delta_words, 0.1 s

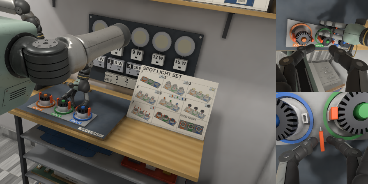R -247 585 1012, -9 96 -27, -93 1 36, 16, tips 0 -18 145, 23 100 131, 0 16 147, -23 102 129. L -408 413 1082, 42 90 -14, 90 -43 -8, 26, tips 0 23 145, 23 -103 129, 0 -21 146, -23 -102 129. Base. Camera 626, 5 41 91, 99 -13 0

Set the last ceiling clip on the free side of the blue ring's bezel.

R down 2 tipaway 0 close 10t500505500i500502498m500495500r500500500 L right 0 close 1t500500500i500500500m500500500r500500500 B500500500
